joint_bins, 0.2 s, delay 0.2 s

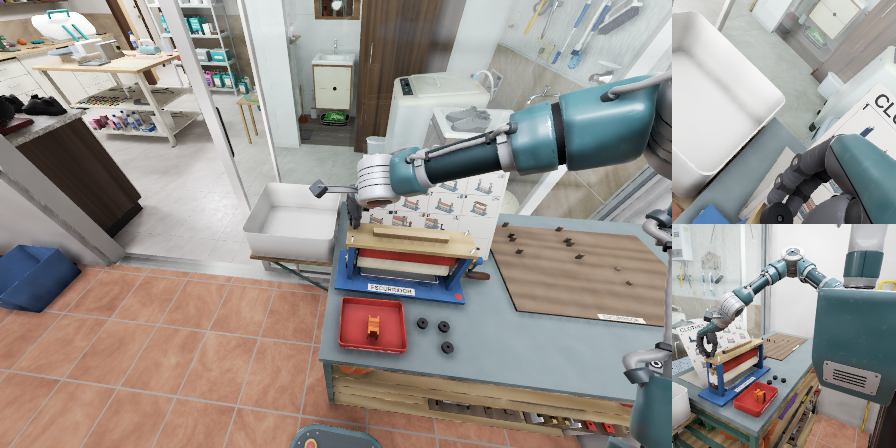R joints 122 18 -131 107 69 -44 89, 559 25 198, 0 1 -100, 98 21 0, 17, tips 15 30 124, 24 63 125, 6 62 125, -10 42 56, -22 42 51. Torso joints 781. Base. Camera 134 10 623, 69 10 -72, 14 -99 0

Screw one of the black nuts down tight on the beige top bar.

126 116 132 121 139 100 163 5 127 128 128 128 128 128 128 128 128 128 128 128 128 128 128 128 128 128 128
